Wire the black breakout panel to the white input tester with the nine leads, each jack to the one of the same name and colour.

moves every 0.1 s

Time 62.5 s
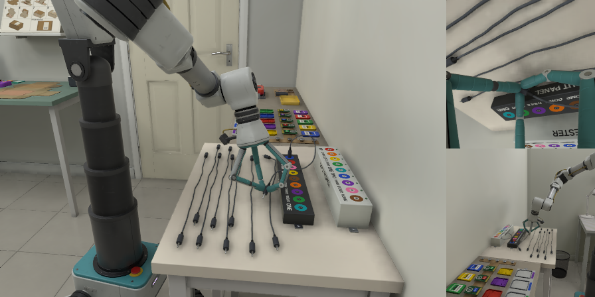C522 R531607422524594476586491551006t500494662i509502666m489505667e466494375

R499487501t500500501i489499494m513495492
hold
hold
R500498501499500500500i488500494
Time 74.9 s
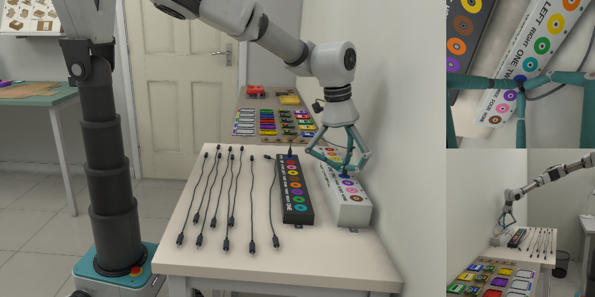C522 R580595429521598498597479490023t500481666i515509666m485509666e485488401

R499493500i512507502m488506501
R499493501i504502501
R499493501m500500501
R499486501m501500500
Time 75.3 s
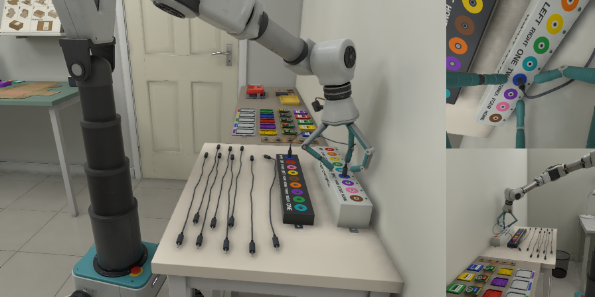C522 R580593428521598498597479490047t500470668i526515668m474515667e485487400

R499478502i499500500
R497465504
R494455509500501501500e501474487
R486451522500504503500e502470490
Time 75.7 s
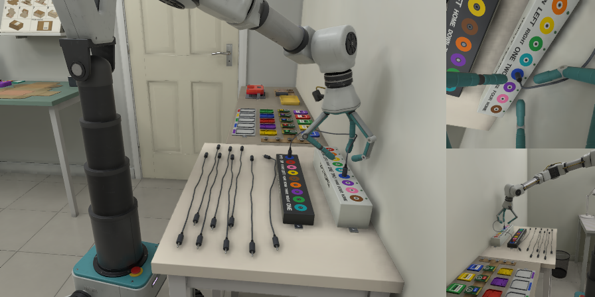C522 R580585429521598498597479490046t500470668i526515668m474515667e484482396

R477453535500507505500
R469467548501513508500
R464482556502517511500
R462497560503521513500
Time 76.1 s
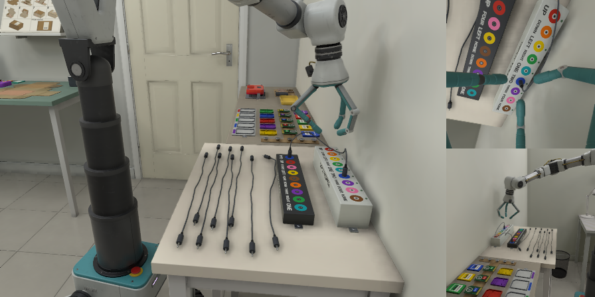C522 R572573441515599497597485479046t500470668i526515668m474515667e486475396

R461507561504522514500e511507530
R461513561505523514500
R461515561506523514500
R461517560507523513500
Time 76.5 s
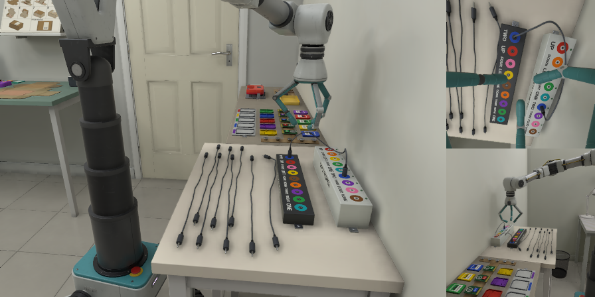C522 R559577460500600500590500456046t500470668i526515668m474515667e489478405

R462520559507523513500
R463525557508523512500
R465530555509523511500e498527520
R469539549510523511500e494531518
